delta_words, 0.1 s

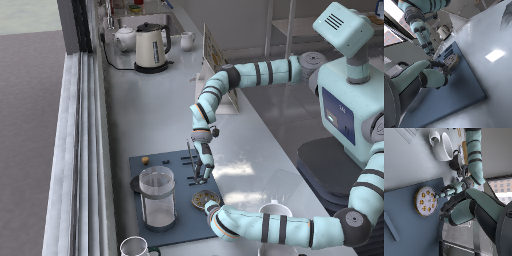R 1 802 1011, -40 90 -19, 43 -1 -90, 4, tips 12 29 104, 20 44 105, 7 47 104. L 41 879 911, -6 94 32, 37 32 -87, 0, tips 28 -66 79, 24 -93 101, 5 -34 54. Base. Camera 889, -1 52 85, 100 2 0

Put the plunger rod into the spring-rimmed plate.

R right 11 down 2 near 7 tipnear 1 ccw 18 close 4t501517493i499494497m498490495 L down 1 tipaway 0t500499499i500502501m500500500 B500500500
